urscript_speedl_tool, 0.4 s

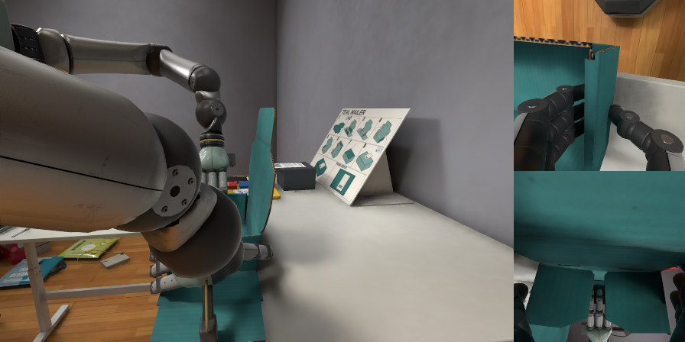R -74 239 404, -9 60 79, -98 8 -17, 126, tips 0 -88 137, 23 87 138, 0 87 138, -23 87 138. L -102 231 627, 4 94 -34, -10 34 93, 17, tips 0 18 143, 23 -18 147, 0 -17 146, -23 -17 147. Base. Camera 269, 0 22 98, 100 1 0

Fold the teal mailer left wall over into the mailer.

speedl(in_tool([0.000, 0.000, 0.000, 0.00, 0.00, 0.00]), a=5) # right
rq_move(0) # right
set_thumb([0.000, 0.000, 0.000]) # right
set_index([0.000, 0.000, 0.000]) # right
set_middle([0.000, 0.000, 0.000]) # right
set_ring([0.000, 0.000, 0.000]) # right
speedl(in_tool([-0.001, 0.002, 0.011, -0.47, 0.01, 0.00]), a=5) # left
rq_move(250) # left
set_thumb([0.000, -0.005, -0.003]) # left
set_index([0.000, 0.004, -0.002]) # left
set_middle([0.000, 0.003, -0.003]) # left
set_ring([0.000, 0.004, -0.002]) # left
set_base([0.000, 0.000, 0.000])
